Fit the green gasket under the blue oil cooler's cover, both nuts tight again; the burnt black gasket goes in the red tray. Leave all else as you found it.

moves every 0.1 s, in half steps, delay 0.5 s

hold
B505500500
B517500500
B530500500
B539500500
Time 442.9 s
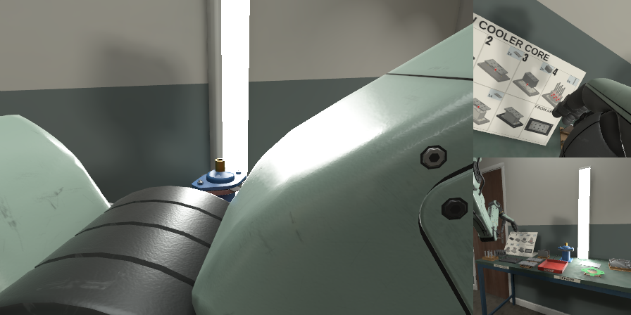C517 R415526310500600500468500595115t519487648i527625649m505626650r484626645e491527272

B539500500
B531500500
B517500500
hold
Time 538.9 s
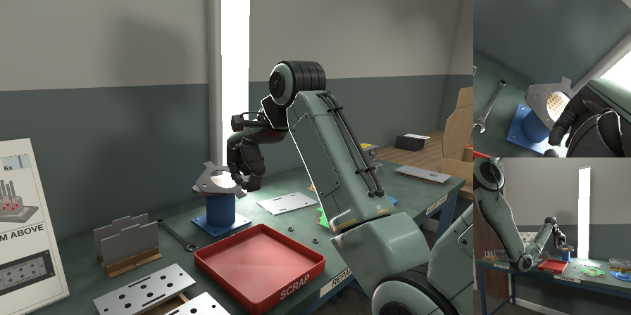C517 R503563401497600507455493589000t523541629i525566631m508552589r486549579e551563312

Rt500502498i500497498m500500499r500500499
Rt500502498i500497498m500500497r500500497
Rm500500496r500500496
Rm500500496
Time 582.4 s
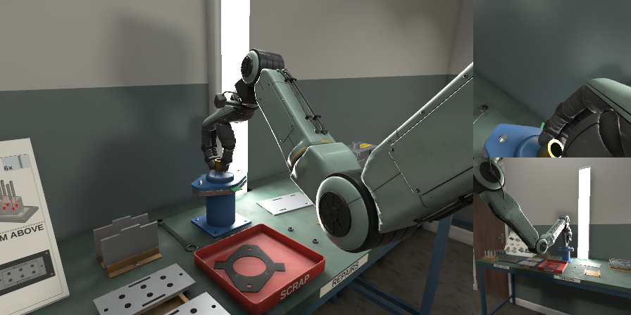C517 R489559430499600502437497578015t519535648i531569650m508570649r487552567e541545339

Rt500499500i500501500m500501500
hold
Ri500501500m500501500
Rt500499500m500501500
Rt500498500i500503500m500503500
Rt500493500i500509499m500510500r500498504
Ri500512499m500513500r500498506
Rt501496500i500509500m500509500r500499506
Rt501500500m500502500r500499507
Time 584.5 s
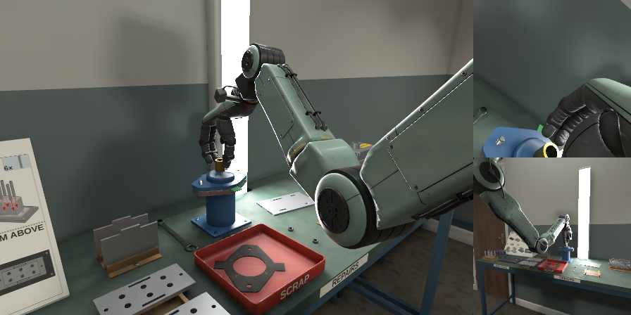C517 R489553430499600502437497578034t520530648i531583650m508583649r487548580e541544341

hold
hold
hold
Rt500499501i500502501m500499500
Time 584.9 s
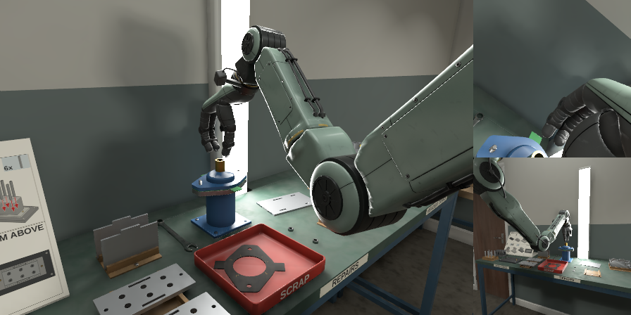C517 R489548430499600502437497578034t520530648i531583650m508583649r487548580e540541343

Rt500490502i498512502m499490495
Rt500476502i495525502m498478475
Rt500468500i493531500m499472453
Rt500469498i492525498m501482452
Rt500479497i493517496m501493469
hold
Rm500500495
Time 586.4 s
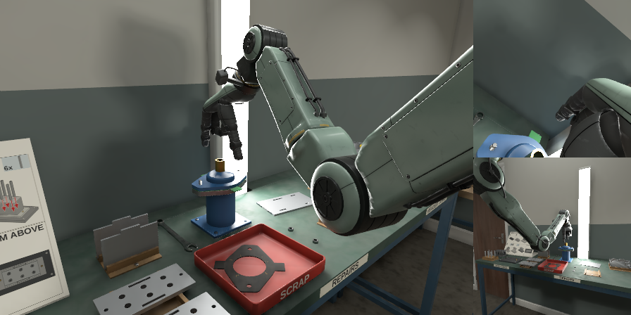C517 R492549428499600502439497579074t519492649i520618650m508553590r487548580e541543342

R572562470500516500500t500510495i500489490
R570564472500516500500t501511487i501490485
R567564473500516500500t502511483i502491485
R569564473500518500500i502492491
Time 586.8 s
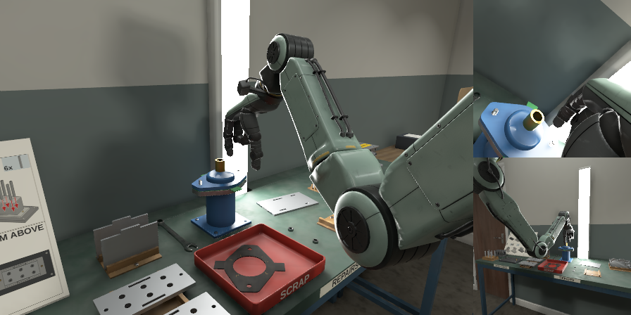C517 R507555423498600503448496585057t519504649i520606650m508553590r487548580e549552333

R570566472500518500500t501506492i502491496
R567566473500516500500t501507496i502490499
R567564473500516500500t500509498i501490500
R563558474501516498500t500508500i500495500
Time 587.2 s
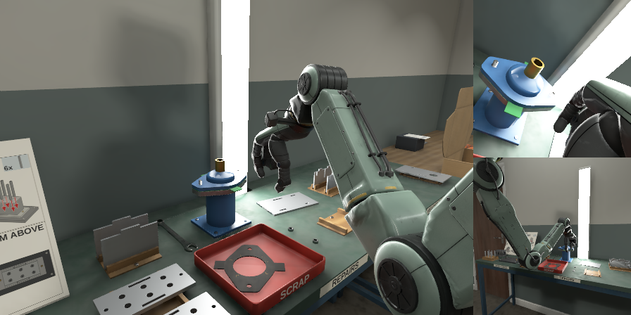C517 R525571415498600504461496592032t521520634i521590632m508553590r487548580e557561319

R555552477501514498500t500506500i500495500
R541540483500510500500t500507500
R528528490500506500500t500497499i500497499
R516516495t501501498i501494497m500500497r500500498
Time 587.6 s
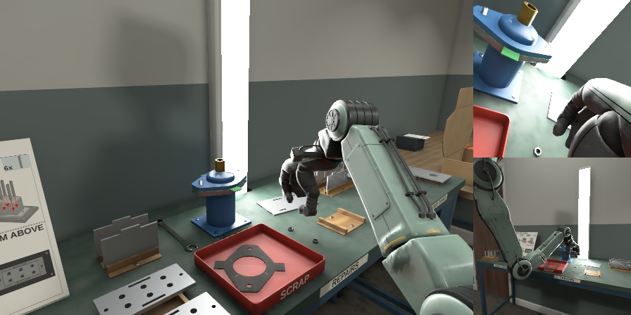C517 R538584410498600504471495596019t522528629i523579631m508553590r487548580e563566304

Rt500499500i500499500m501500500r500500501
R501500498t500503501i500501501m500500501r500500501
Rt500504501r500500501
Rt500502499i500499499
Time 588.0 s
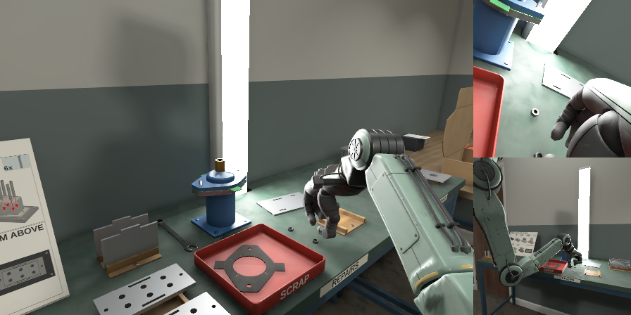C517 R548593406498600504479495598011t522533628i524575630m508552590r487548580e566568295

R495504503t500501500i499500500
R489514507i500499500
R487522507499500497500t500504499i500496499m500500498r500500498
R490530505t500502500i500501500m501500500r500500499
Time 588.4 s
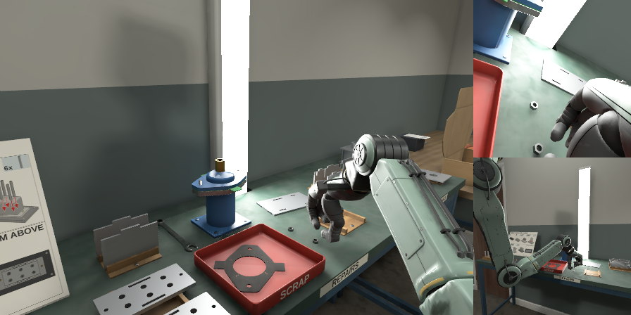C517 R549594406498600505479495598009t522535629i524574631m508552590r487548580e566568294

R494528505t500501500m500500501r500500501
R497522501m500500501r500500501
R498514499
hold
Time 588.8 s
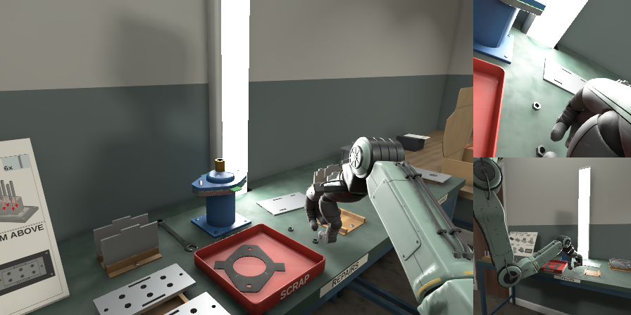C517 R547596407499600504479496598006t522537629i524573630m508552589r487548579e566568295

hold
R500498500t500502500i500499500
R500496500t500505500i500495500
R500496500
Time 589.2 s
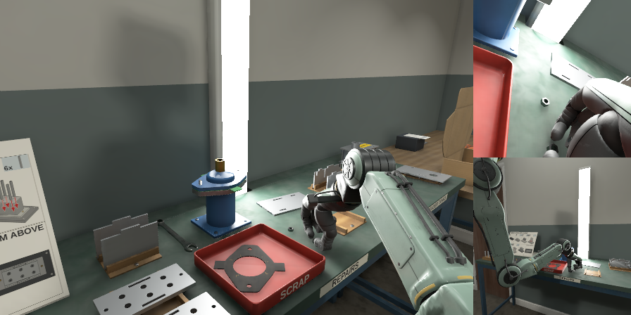C517 R546601407499600504479496598006t522538628i524575630m508552590r487548580e565568294

Ri500495500
Rt500502500i500495500
Rt500498500i500499500
Rt501502498i501497498m500500498r500500498
Rt501506496i501495496m500499496r500500496
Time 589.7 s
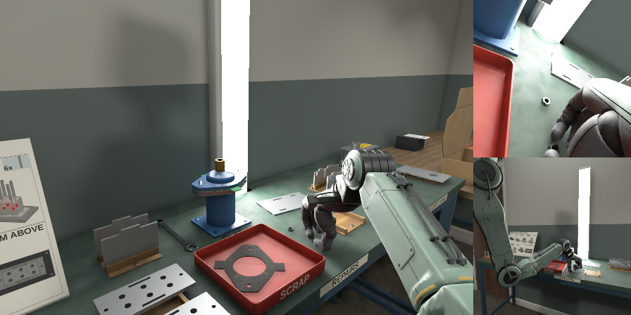C517 R546601407499600504479496598000t522542628i524571630m508552590r487548580e565568294

Rt501504498i501497498
Rt501506498i501495498m500500496r500500496
Ri501494498m500500496r500500497
Rt501507497i501493497m500500496r500500497
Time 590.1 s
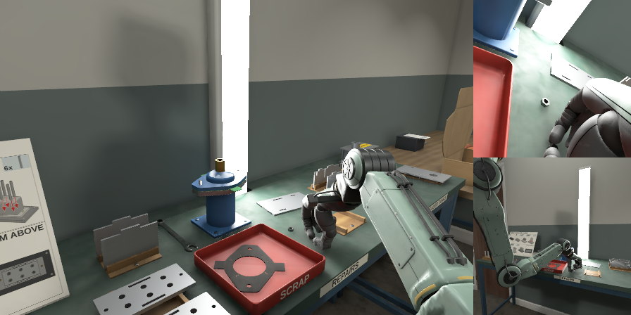C517 R546601407499600504479496598000t522542629i524569631m508552589r487548580e565568294

Rt501508497m500500496r500501497
hold
Rt501509496i501492496m500500496r500501497
R500502500
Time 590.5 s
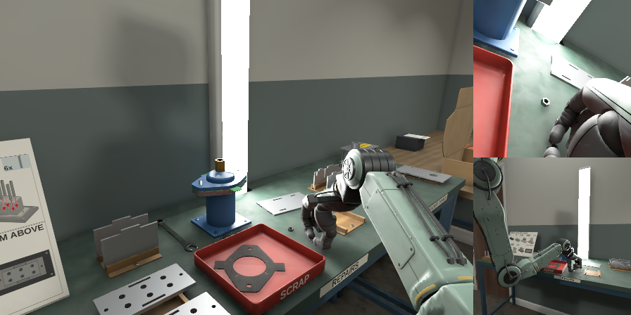C517 R546601407499600504479496598000t522542628i525569630m508552585r487549575e565568294

Rm500501497r500501497
hold
hold
Rt501508496m500501499r500501499
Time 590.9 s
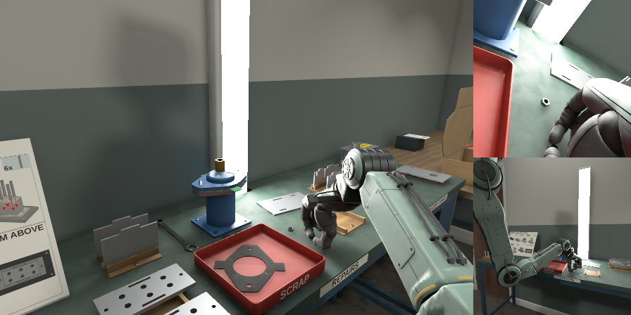C517 R546601407499600504479496598000t522542629i525569631m508552579r487550571e565568294

R500500500
R500496500
R500490500
R499482502
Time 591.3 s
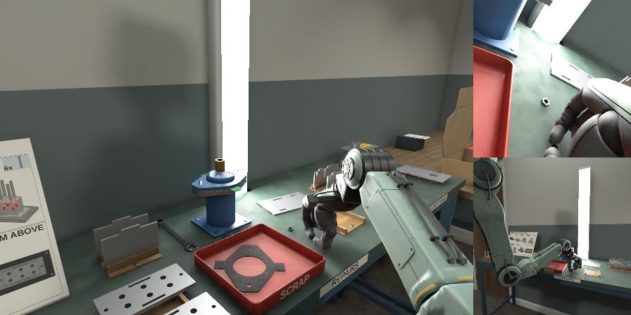C517 R546601407499600504479496598000t522542629i524569631m508553576r487551568e565568294

R497476501
R493468502
R482458503500496500500
R462444507500490500500
R441436513499486502500
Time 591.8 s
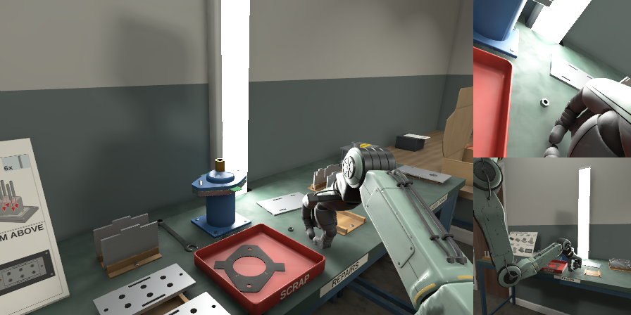C517 R546599407499600504479496598000t522542629i524569631m508554576r487551567e565568295

R430434516499484502500
R430434516497482501500
R431432514497482501500
R429432513499482502500
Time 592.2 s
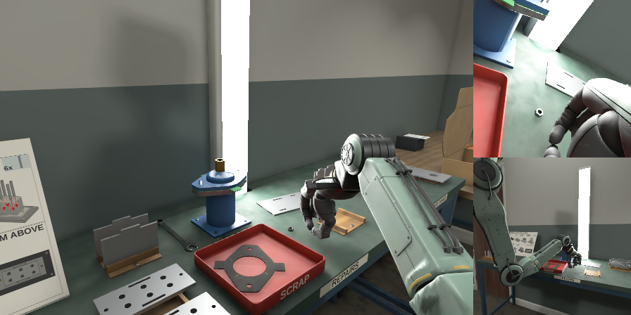C517 R543591408499600504477496597000t522542629i524569631m508554576r487551567e564567299

R426434515499482502500
R428436515498482499500
R424440516500482500500
R419448517499482502500
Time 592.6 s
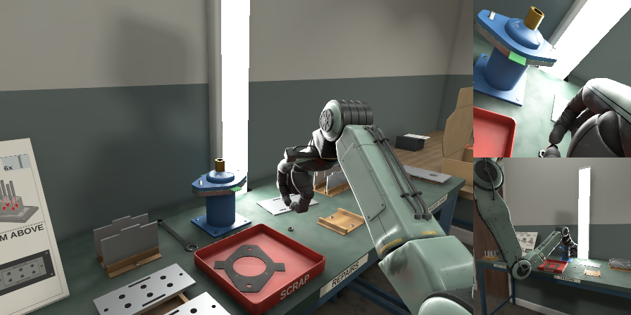C517 R528576411498600503465496594000t522542629i524569631m508554576r487551567e559564312

R415466517499482502500
R411484518499482502500
R411504518499484502500
R413520517499484502500
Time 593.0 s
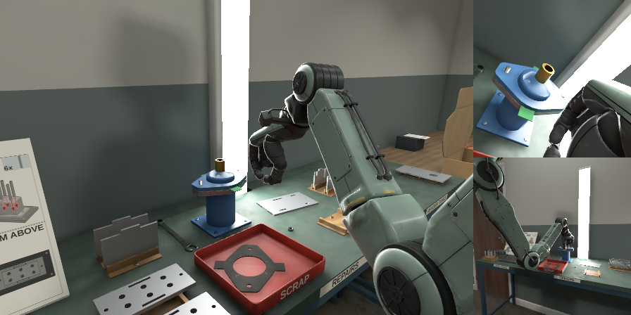C517 R509560415498600503451497587000t522542629i524569631m508554576r487551567e551557325

R429532513501486503500
R448538511501490503500
R475538507
R493530502
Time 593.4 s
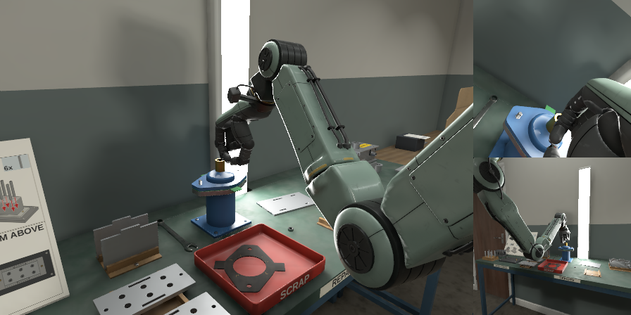C517 R492555418497600501441497580000t522542629i524569631m508554576r487551567e542550334

R500518500
hold
hold
R503502497501500503500
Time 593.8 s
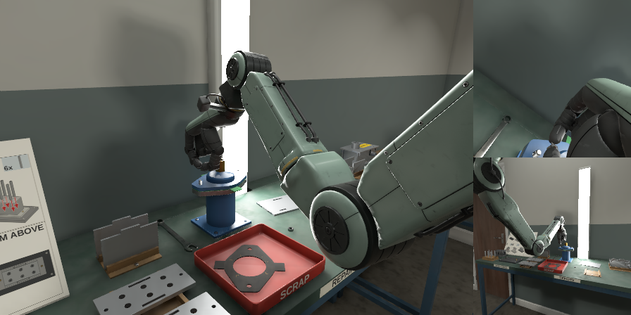C517 R477563421497600500433498575000t522542629i524569631m508554576r487551567e538548335

R504504495501498503500
R504504495
R501504498
R500506500
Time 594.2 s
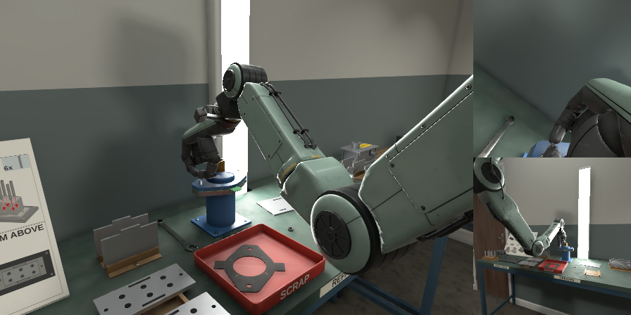C517 R477565421496600501434497575000t522542629i524569631m508554576r487551567e538549334

R500506500
R500504500
R500504500
R500504500
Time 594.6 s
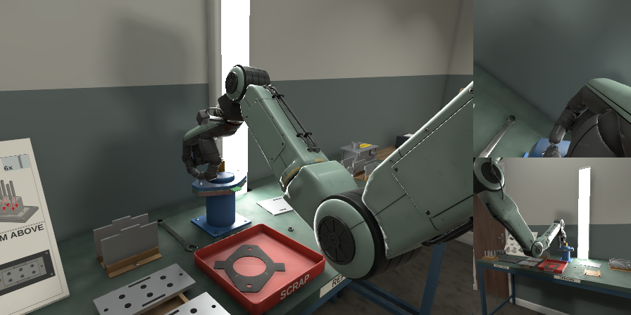C517 R478566420495600501433496574000t522542629i524569631m508554576r487551567e539550332

R500504500
hold
hold
Rt501504498i501496498
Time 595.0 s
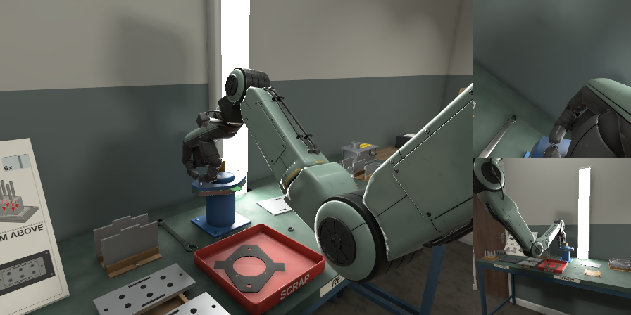C517 R478567420495600501433496574000t522542629i524569631m508554576r487551567e540550332

Rt500500501i500499500
Rt500499500i500501500
hold
Rt500498500i500502500
Rt500498500i500502500
Rt500498500i500502500
Ri499502500m500499506r500498505
Rm500499507r500499506
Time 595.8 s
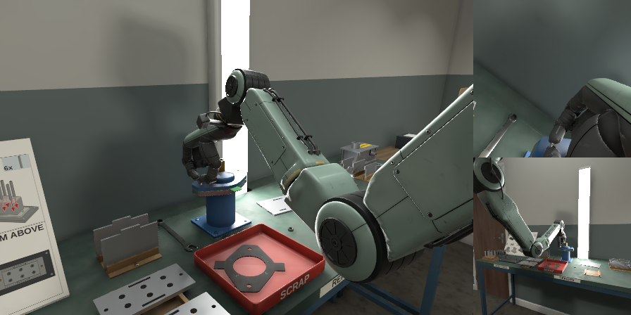C517 R478568420495600501433496574001t522542629i524570631m508554576r487551567e540550332

Rm500501508r500499506
Rm500500507r500499507
Rm500500503
Rm500500503r500499504
Ri500500499m500500503
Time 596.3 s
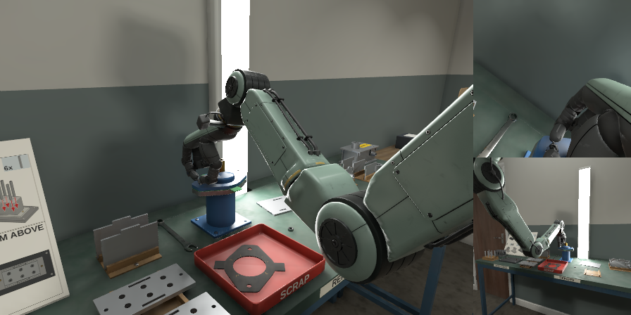C517 R478568420495600501433496574004t522540628i524573631m508553579r487550570e540550332

R500500500503500499500r500500501
R500500500506502495500r500500501
R500500500511502491500
R500500500517502486500
